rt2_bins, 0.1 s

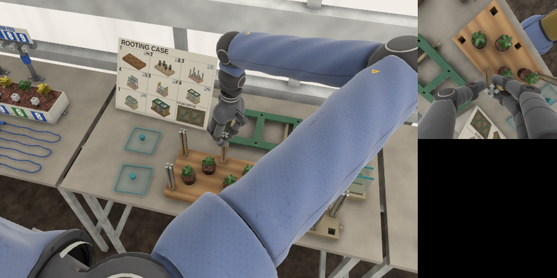R 744 -194 187, -4 2 -100, -75 66 4, 10, tips 0 -16 176, 15 18 178, -15 16 178. Base. Camera 31 -343 1111, 59 17 -79, 27 -96 -1

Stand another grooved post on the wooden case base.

0 128 128 123 128 128 128 255 128 128 128 128 128 128 128 128 128 128 128 128
